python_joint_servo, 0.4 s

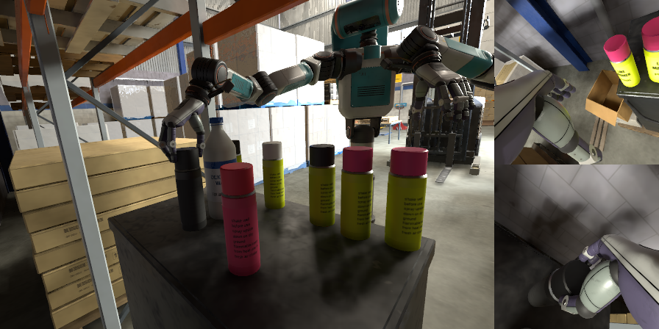R joints 55 56 -30 46 40 -65 29, 564 -683 209, -2 2 -100, 66 -75 -3, 52, tips 15 14 123, 21 81 123, 3 81 123, -12 73 120, -28 74 108. L joints 69 13 -71 102 35 -99 73, 517 -66 256, 0 0 -100, -100 0 0, 93, tips 15 10 122, 21 -103 119, 4 -105 123, -13 -106 119, -28 -101 98. Torso joints 680. Camera 1119 -516 294, -98 -3 -21, -2 100 -7
right.servo_j([0.965, 0.986, -0.528, 0.806, 0.695, -1.141, 0.507])
right.gripper.move(0.052)
right.move_thumb(0.015, 0.014, 0.123)
right.move_index(0.021, 0.081, 0.123)
right.move_middle(0.003, 0.081, 0.123)
right.move_ring(-0.012, 0.073, 0.120)
right.move_little(-0.028, 0.074, 0.108)
left.servo_j([1.201, 0.235, -1.232, 1.782, 0.606, -1.734, 1.281])
left.gripper.move(0.093)
left.move_thumb(0.015, 0.010, 0.122)
left.move_index(0.021, -0.103, 0.119)
left.move_middle(0.004, -0.105, 0.123)
left.move_ring(-0.013, -0.106, 0.119)
left.move_little(-0.028, -0.101, 0.098)
torso.move(0.680)

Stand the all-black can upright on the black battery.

right.servo_j([0.945, 1.030, -0.489, 0.707, 0.745, -1.070, 0.400])
right.gripper.move(0.037)
right.move_thumb(0.017, 0.047, 0.113)
right.move_index(0.020, 0.058, 0.120)
right.move_middle(0.004, 0.068, 0.120)
right.move_ring(-0.012, 0.072, 0.120)
left.servo_j([1.201, 0.237, -1.232, 1.782, 0.607, -1.732, 1.280])
